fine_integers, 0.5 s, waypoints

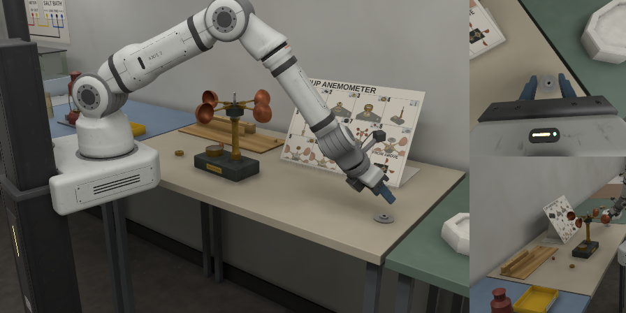R 551 -540 72, 65 -19 -73, -28 -96 0, 44. Base. Camera -444 -1187 594, 58 74 -34, 78 -63 -2
55091,-53950,7248,28077,-3991,11000,4374,0,0,0

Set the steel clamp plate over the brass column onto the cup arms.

55938,-54064,2042,27918,-4170,10939,4374,13,0,0
